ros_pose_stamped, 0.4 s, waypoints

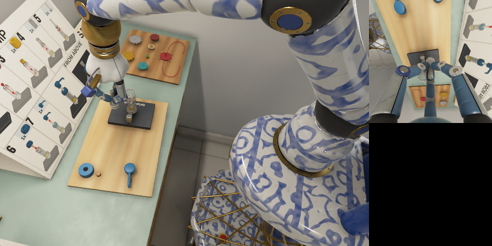R 565 68 151, 1 1 -100, 91 -41 1, 5, tips 0 -10 146, 9 5 146, -9 5 146. Base. Camera 310 412 653, 10 -56 -82, -93 -33 12
pose: {position: {x: 0.5655, y: 0.0685, z: 0.1506}, orientation: {x: -0.840, y: -0.543, z: -0.007, w: 0.000}}
gripper: {position: 0.0046}
thumb: {thumb_x: 0.0000, thumb_y: -0.0102, thumb_z: 0.1460}
index: {index_x: 0.0087, index_y: 0.0051, index_z: 0.1461}
middle: {middle_x: -0.0092, middle_y: 0.0052, middle_z: 0.1459}
base: {forward: 0.0000, left: 0.0000, turn_left: 0.000}

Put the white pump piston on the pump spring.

pose: {position: {x: 0.5498, y: 0.0131, z: 0.1774}, orientation: {x: -0.840, y: -0.543, z: -0.003, w: 0.000}}
gripper: {position: 0.0000}
thumb: {thumb_x: 0.0000, thumb_y: -0.0004, thumb_z: 0.1412}
index: {index_x: -0.0024, index_y: -0.0020, index_z: 0.1400}
middle: {middle_x: 0.0008, middle_y: -0.0011, middle_z: 0.1400}
